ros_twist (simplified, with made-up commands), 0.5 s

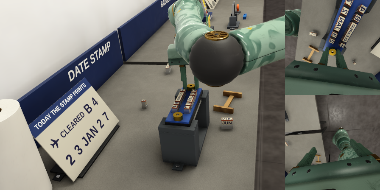R 388 -181 363, 0 -1 -100, -71 -71 1, 110. L 332 407 147, 0 0 -100, 68 73 0, 23. Base. Camera -256 892 535, 78 -42 -47, -54 -83 -14

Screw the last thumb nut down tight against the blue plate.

right_twist: {linear: {x: 0.000, y: 0.000, z: 0.000}, angular: {x: 0.00, y: 0.00, z: 0.00}}
right_gripper: {position: 0.110}
left_twist: {linear: {x: 0.000, y: 0.000, z: 0.000}, angular: {x: 0.00, y: 0.00, z: 0.00}}
left_gripper: {position: 0.036}
cmd_vel: {linear: {x: 0.000, y: 0.000}, angular: {z: 0.000}}
